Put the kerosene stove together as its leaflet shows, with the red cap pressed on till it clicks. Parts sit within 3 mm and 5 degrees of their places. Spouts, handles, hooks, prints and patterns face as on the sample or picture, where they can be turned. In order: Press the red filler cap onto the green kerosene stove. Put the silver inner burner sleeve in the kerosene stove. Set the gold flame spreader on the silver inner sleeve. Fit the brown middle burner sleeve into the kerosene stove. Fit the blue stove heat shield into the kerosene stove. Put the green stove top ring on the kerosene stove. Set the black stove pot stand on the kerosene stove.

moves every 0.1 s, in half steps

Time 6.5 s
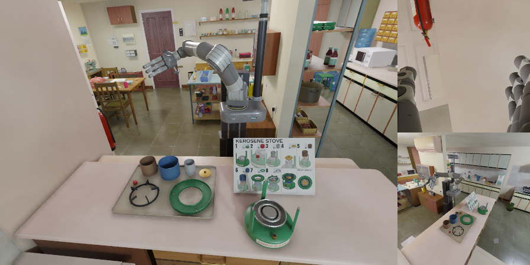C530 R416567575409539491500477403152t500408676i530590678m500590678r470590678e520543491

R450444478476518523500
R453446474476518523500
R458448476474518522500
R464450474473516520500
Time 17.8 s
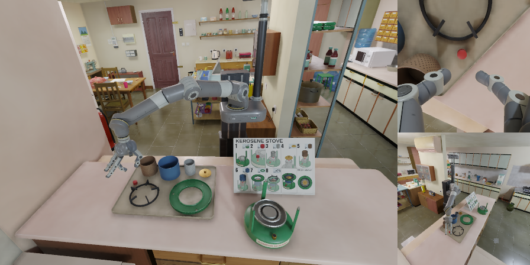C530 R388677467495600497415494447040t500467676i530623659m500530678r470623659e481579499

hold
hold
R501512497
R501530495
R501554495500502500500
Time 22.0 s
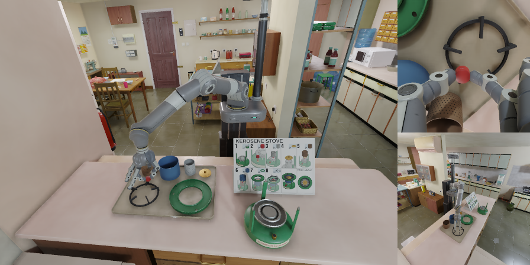C530 R418683448494600497412494453019t500476675i530602674m500519677r470604673e502567484

R592474447500506500500
R592474447502504499500r500497501
R592476447502504499500e570478478
R590476448502506499500
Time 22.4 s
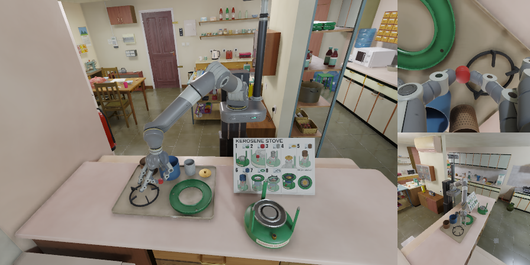C530 R439677436494600497410493457019t500476675i530602674m500519677r470598675e518559480

R592476447502506499500r500497501
R592474447500506500500
R593474449499506498500
R592474447501506497500
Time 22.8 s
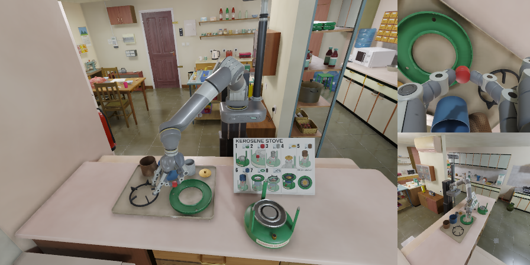C530 R460671425494600497408493462019t500476675i530602674m500519677r470596676e533554477

R590476448502506499500
R589476446500506500500
R592474447500506500500
R592474447500506500500
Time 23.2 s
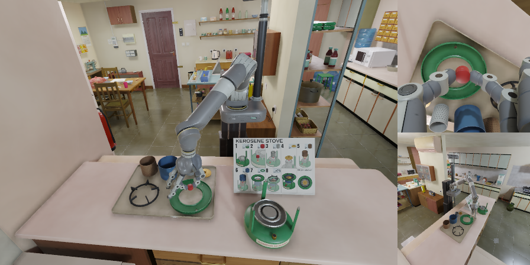C530 R480666413494600498406493466019t500476675i530602674m500519677r470596676e547552476

R590476448502506499500e556504493
R590476448501506497500e554508494
R592476447499506498500e549508497
R590476448500506500500
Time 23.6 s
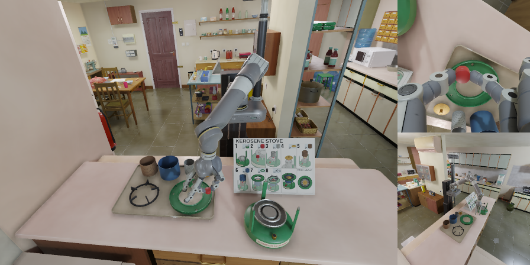C530 R501660401494600498404494471019t500476675i530602674m500519677r470596676e559553475

R590474448500506500500
R592476447500504500500
R592476447500504500500
R590476448500506500500
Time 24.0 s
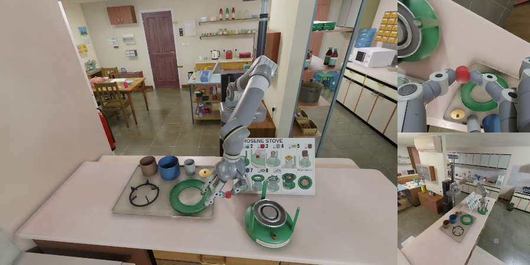C530 R519655391494600499404494474019t500476675i530602674m500519677r470596676e568556474

R590474448499506498500
R590476448499504498500
R590476448500504500500
R592482447500504500500
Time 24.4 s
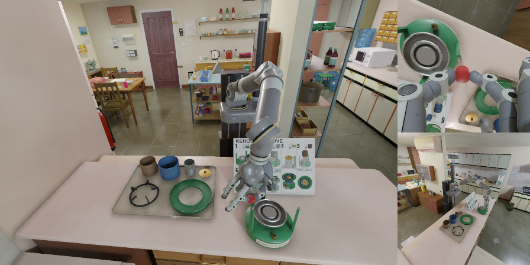C530 R542649378493600499402493479019t500476675i530602674m500519677r470596676e573563472

R591486445499504498500
R580496451
R565508460499502498500
R543518475499502498500
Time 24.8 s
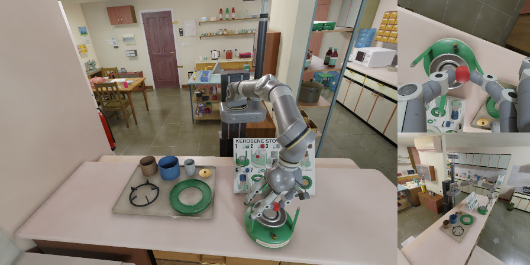C530 R560648367494600499402494482019t500476675i530602674m500519677r470596676e573576466

R521520488
R505510497
hold
hold
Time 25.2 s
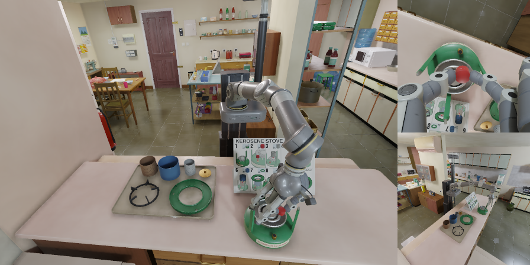C530 R563650366494600499402494482019t500476675i530602674m500519677r470596676e573580465

hold
R500502500
Rt500517494i500507496m500475489
R500512500t500526489m500463480r500501500
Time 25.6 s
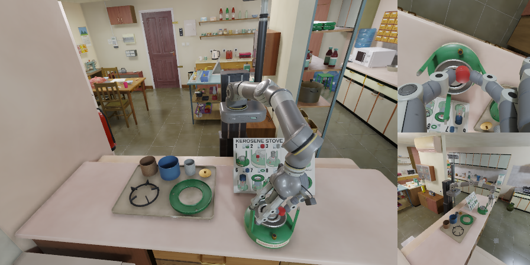C530 R563651366494600499402494482019t500476675i530603673m500518677r470596676e573579465

R500524500t500528487m500459477
R499542498t500528487r500499500
R499556498m500458476
R497566499
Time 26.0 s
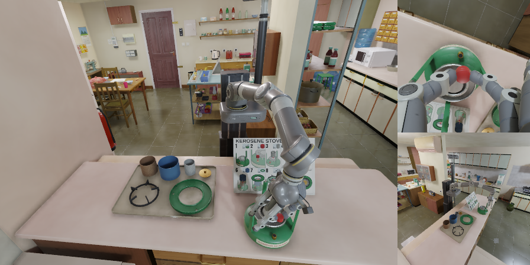C530 R563661365494600499402494482018t500477675i530607671m500519677r470595676e573583464

R497568499i500501499
R499568498
R500568500
R500564504
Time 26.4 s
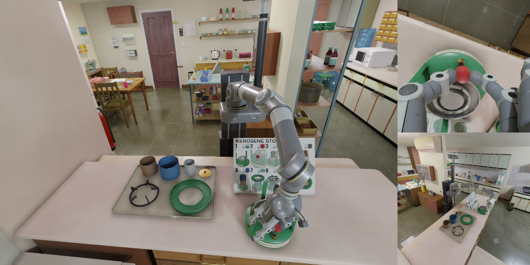C530 R562677365494600500402494482018t500477675i530603673m500519677r470595676e574589463

R501558509
R501542509
R500528504e509510499
R499520503e509512499
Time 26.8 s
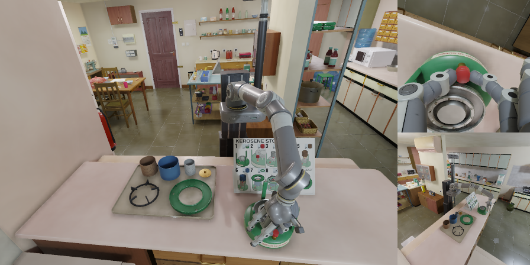C530 R562686367494600499402494482018t500477675i530603673m500519677r470595676e576592463

R500516500
R500514500
R500514500
R500516500
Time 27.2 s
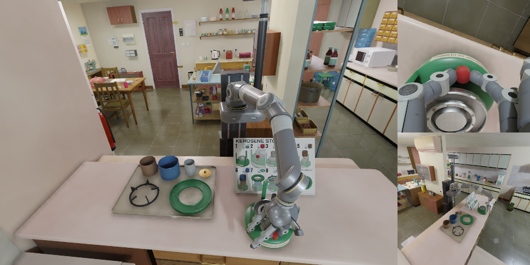C530 R562689367494600499402494482018t500477675i530603673m500519677r470595676e576594462

R500514500
hold
hold
hold
R500502500
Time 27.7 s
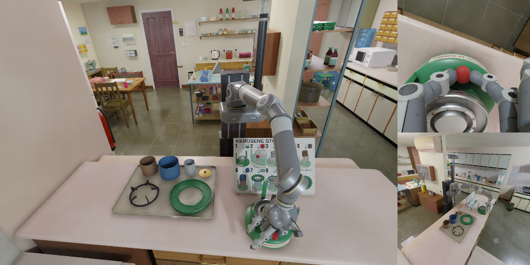C530 R562690367494600499402494482018t500477675i530603673m500519677r470595676e576595462

R500506500
R499512498
R499518498
R499522498
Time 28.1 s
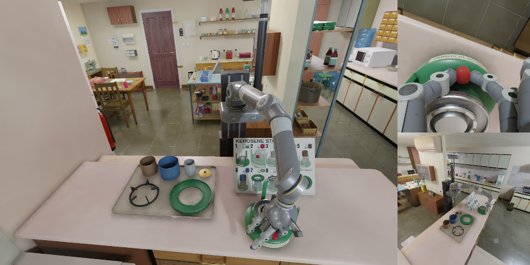C530 R562691367494600499402494482018t500477674i530603673m500519677r470595676e576596462

R499526498
R499530498
R498534497
R498536497
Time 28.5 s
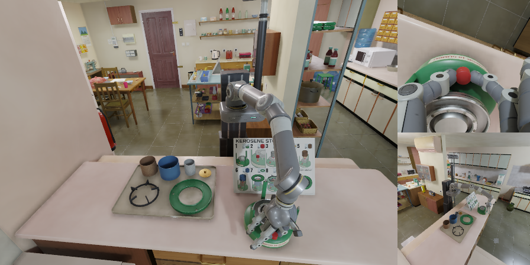C530 R563691367494600498402494482018t500478674i530603673m500519677r470595676e576596462

R498538497
R498540497
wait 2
R500514496
R498520497
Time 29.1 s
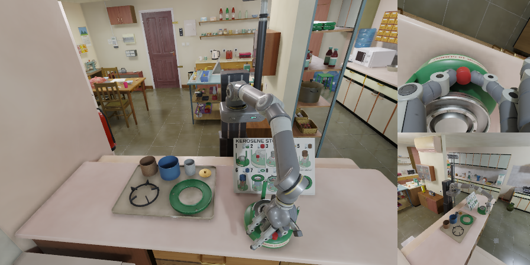C530 R563691367494600498402494482018t500478674i530603673m500519676r470595676e576596462

R499518498
R497510499
R499504498
R499498498
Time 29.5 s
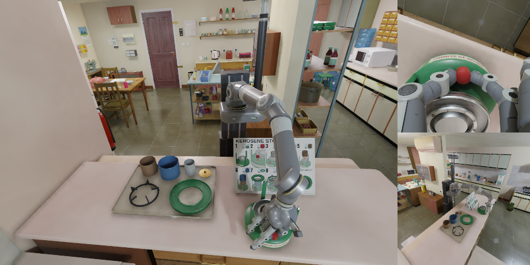C530 R562691367494600499402494482018t500477674i530603673m500519677r470595676e576595462

R499496498
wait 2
R499500498t500514495i500503498m500477491
Rt500501500i500501500m500499500
Rt500499500m500501500
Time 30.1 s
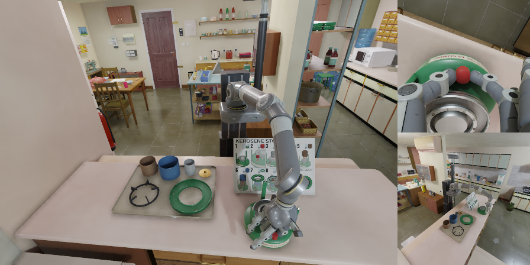C530 R562691367494600499402494482021t500476675i530603674m500520677r470595676e576595462

Rt500498500m500502500
Rt500498499i500501500m500502499
R500498500t500498500m500502500r500502499
R500490500t500498500i500502499m500503500r500504498
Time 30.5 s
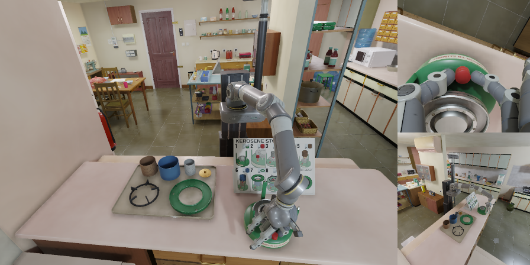C530 R562690367494600499402494482026t500473675i530604673m500522677r470596675e576595462

R500480500
R498466497t500500501i500509494m500503500r500512494
R499452494t500499501m500502501r500515491
R500430493t500499501i500513491m500502501r500516490
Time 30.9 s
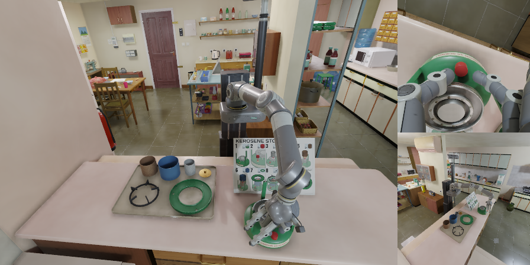C530 R562681366494600499402494482030t500472675i530611668m500525678r470609668e576592463

R501410495i500508494r500514491
R501400497t500499500m500501500r500510493
R500400500i500505496r500508493
R498410501t500499500i500505496r500505495
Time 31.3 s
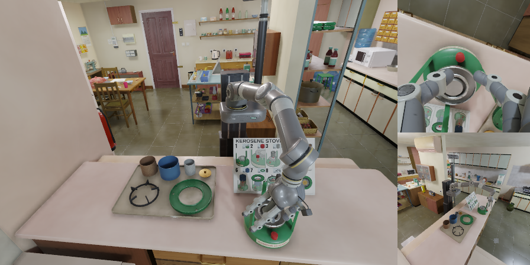C530 R562659365494600498402494482032t500471676i530618663m500527678r470621659e574583464

R498424501i500505496
R500448500i500505495
R500470500i500504496
R500490500i500504496r500501500
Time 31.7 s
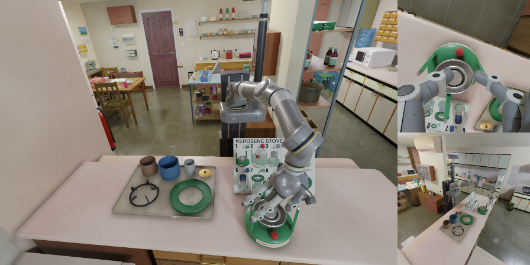C530 R562649365494600499402494482032t500471676i530620661m500527678r470624657e572579465

R500498500i500503497
hold
hold
Ri500505495m500501500
Rt500491504i500501499m500509503r500495504
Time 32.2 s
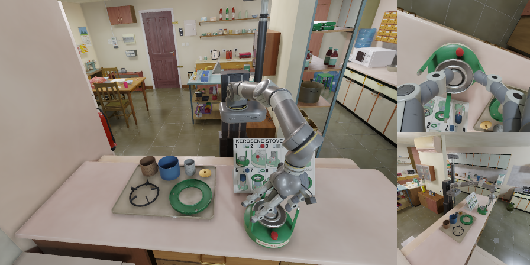C530 R562649365494600499402494482033t500471676i530619662m500527678r470625657e572580465

Rt500470507i500490507m500528506r500486511
Rt500450504i500479513m500550503r500478515
Rt500446497i500481511m500551497r500473516
Rt500461494i500489505m500533495r500478512
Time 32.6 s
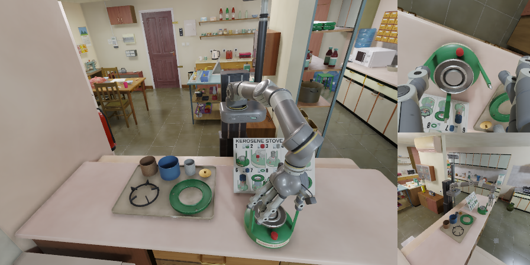C530 R562649365494600499402494482133t500422681i530594678m500578682r470600674e572580465

Ri500499500m500519495r500487506
Rt500490496
hold
R499500503t500501499i500496498m500497500r500495501
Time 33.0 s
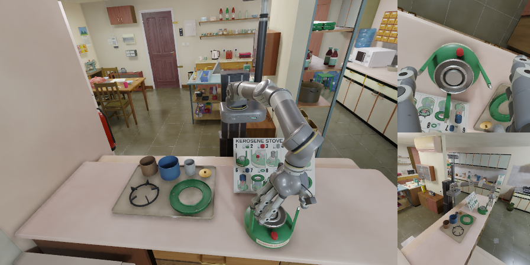C530 R562649365494600499402494482152t500409676i530590680m500590678r470591678e572580465

R493502511500502500500t500511499i500489498m500488500r500488500
R484504521497504499500r500488500
R474504536497508499500t500510499i500495497m500490499r500490499
R465506548497512499500t500508499i500492498m500490499r500490499e536438535
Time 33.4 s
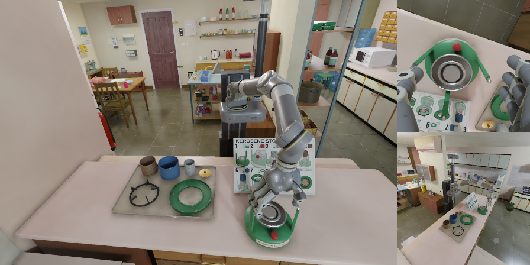C530 R558650371495600498401495487132t500421676i530578678m500576678r470576678e576571469

R458510556495514499500t500507500i500490500m500489500r500489500e535438537
R450512566493520500500t500507500i500488500m500488500r500488500e529434543
R443514577493524500500t500507500i500488500m500488500r500488500
R439516583493526500500t500507500i500489500m500488500r500488500
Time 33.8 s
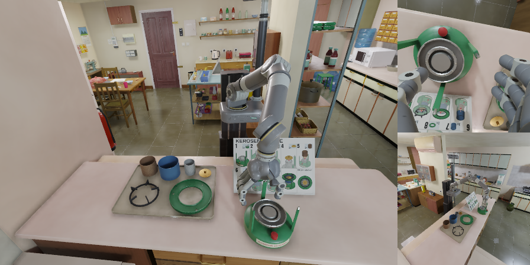C530 R546653386496600492400496503109t500429676i530563678m500561678r470561678e583556478

R437518587491530501500t500508500i500488500m500489500r500489500
R437518587492532502500t500508500i500495500m500495500r500495500
R439516586492532502500t500509500i500495500m500496500r500496500
R438516584490532503500t500510500i500496500
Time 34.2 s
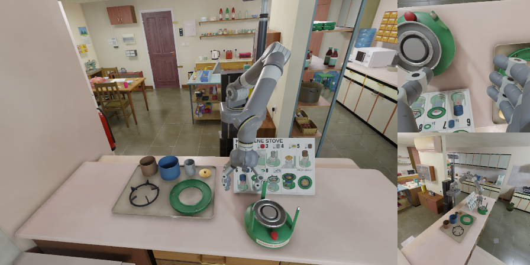C530 R532657405492599486404496527093t500437676i530555678m500554678r470554678e584544488

R439516583490532503500t500502500i500498500r500497500
R443516581490534503500t500512500i500492500m500492500r500492500
R442518580491534505500t500504500i500499500m500499500r500499500
R442516580491534505500t500504500r500501500
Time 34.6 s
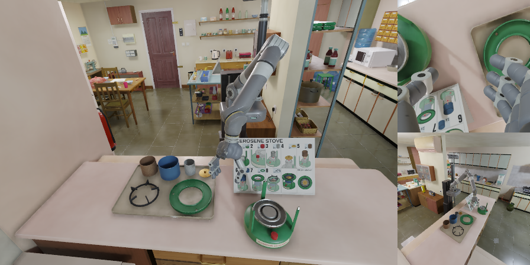C530 R519661423486597481414497551081t500445676i530550678m500550678r470549678e584537495

R445516578491532505500m500503500
R444516579492532507500r500502500e503490512
R443516577491534508500
R444518579492534509500
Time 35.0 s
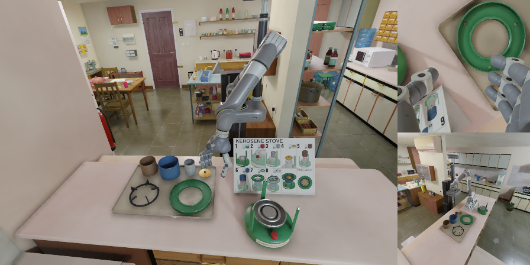C530 R506665441476595478430499572083t500445676i530552678m500552678r470552678e583533499

R441518582493534508500
R438516582493532508500
R438516582493532508500
R444516576495528507500
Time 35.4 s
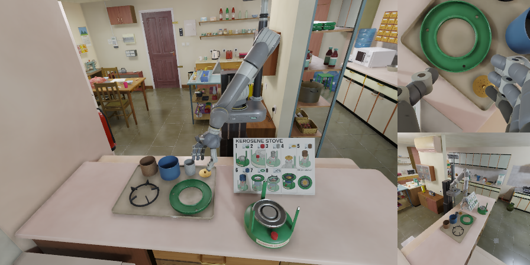C530 R493668459465592480450500587083t500445676i530552678m500552678r470552678e576530500

R451516567497524506500
R458514556497520506500e434480513
R468512548499516505500e459492505
R471510542500512504500e510518478
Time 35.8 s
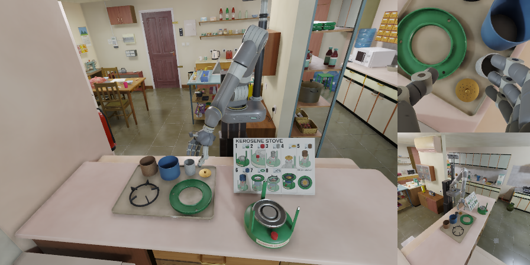C530 R483671472459590484463500593083t500445676i530552678m500552678r470552678e563526502

R474508536500510504500
R474508536498512504500
R463510549498514504500
R457510554499514505500
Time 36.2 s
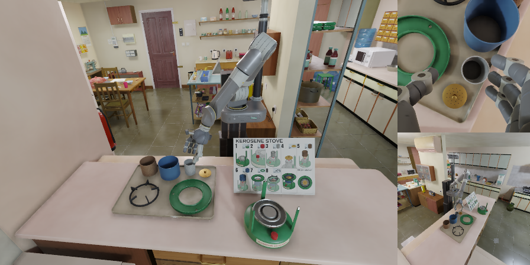C530 R476673481455588487472500596083t500445676i530552678m500552678r470552678e570534493

R467508542499512505500
R480504525
R491502512
hold
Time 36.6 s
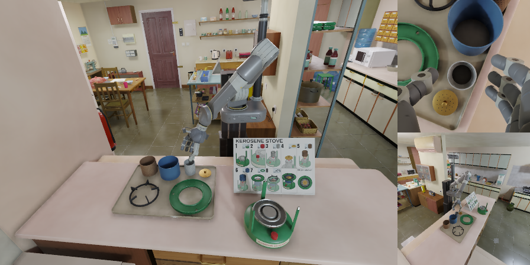C530 R472674487453588488476500597083t500445676i530552678m500552678r470552678e571540487

R500500500500502500500
hold
hold
R500510500
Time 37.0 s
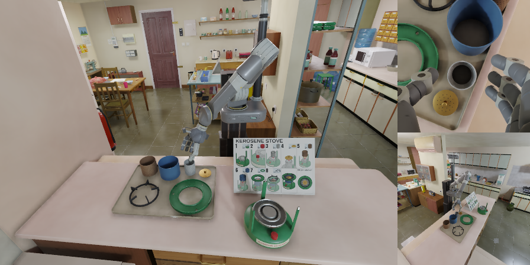C530 R472674486453588489477500597083t500445676i530552678m500552678r470552678e571540487

R502524499
R502542499
R502554499501500502500
R500558500
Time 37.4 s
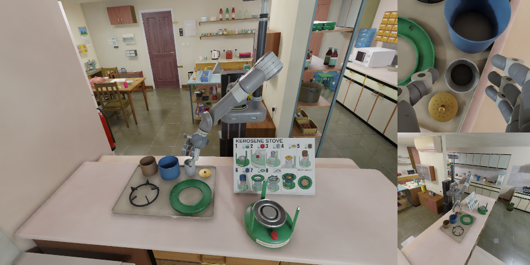C530 R472684486452587489477499597083t500445676i530552678m500552678r470552678e574553478

R501554502
R501540502
R500526500
R500520500
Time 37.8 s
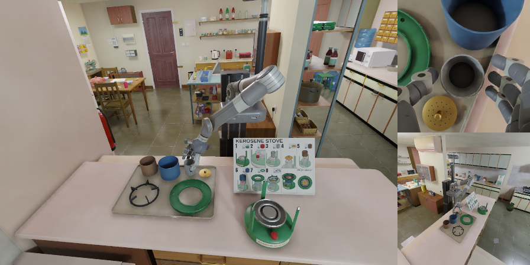C530 R472693486452587489477499597083t500445676i530552678m500552678r470552678e575566471

R500516500
Re495504496
hold
hold
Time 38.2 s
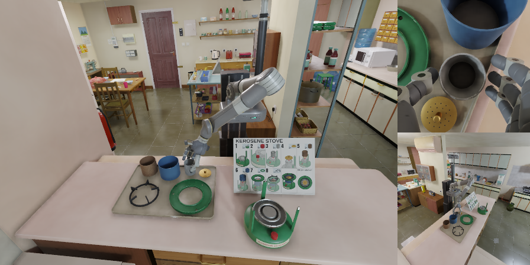C530 R473694486452587489477500597083t500445676i530552678m500552678r470552678e575568469

hold
R500502500t500504500i500496500m500496500r500496500
Ri500495500m500495500r500495500
Rt500504500i500495500m500495500r500495500
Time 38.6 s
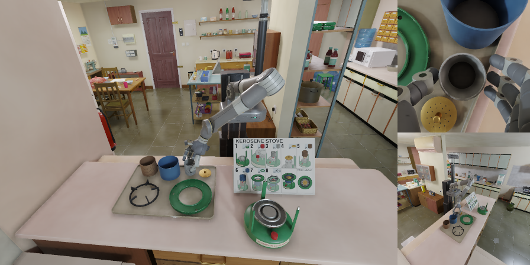C530 R473694486452587489477500597077t500448676i530549678m500549678r470548678e575568469

Rt500504500i500495500m500495500r500495500
Rt500505500i500495500m500495500r500495500
Ri500495500m500495500r500495500
Rt500505500i500495500m500495500r500495500
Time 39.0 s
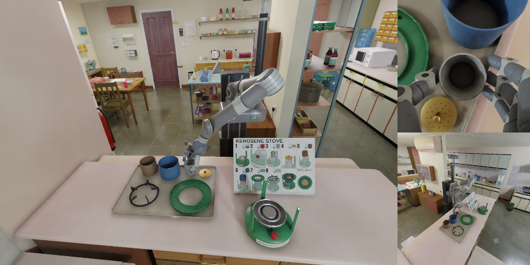C530 R473694486452587489477500597068t500452676i530543678m500543678r470543678e575568469

Rt500505500i500495500m500495500r500495500
Rt500505500i500495500m500495500r500495500
Rt500500499i500495500m500500499r500495500
Ri500495500r500495500
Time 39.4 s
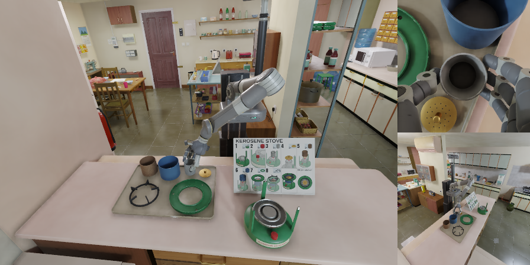C530 R473694486452587489477500597065t500454676i530538678m500542678r470538678e575568469

Ri500495500r500495500
Ri500495500r500495500
Ri500495500m500500501r500495500
Ri500495500r500495500
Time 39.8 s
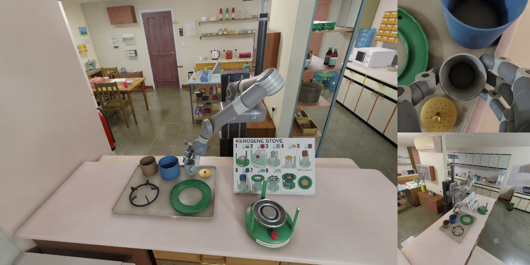C530 R473694486452587489477500597067t500452676i530533678m500543678r470533678e575568469

Ri500494500r500500499
Rt500506499i500498499m500497499r500498499
Rt500512499i500497499m500494499r500495499
Rt500517498i500494498m500492499r500492499
